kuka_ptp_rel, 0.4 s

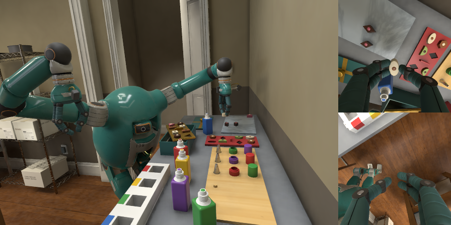R joints 105 117 -41 113 -56 115 -61, 331 -410 196, 0 0 -100, 11 -99 0, 12, tips 0 -15 145, 12 14 146, -12 14 147. L joints 133 87 -84 108 -67 97 12, 468 274 114, 2 -1 -100, 78 -62 2, 16, tips 0 17 145, 12 -17 147, -12 -16 147. Torso joints 376. Base. Camera 1017 -602 378, -72 65 -23, 68 73 -9

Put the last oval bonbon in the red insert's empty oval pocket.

R: PTP_REL {A1 0.15, A2 -0.10, A3 0.23, A4 -0.09, A5 0.07, A6 0.27, A7 0.16}
R: GRIP(11.6)
L: PTP_REL {A1 1.63, A2 -16.76, A3 0.50, A4 -4.60, A5 0.76, A6 -2.62, A7 -2.15}
L: GRIP(1.3)
SET_torso({t1 -0.9})
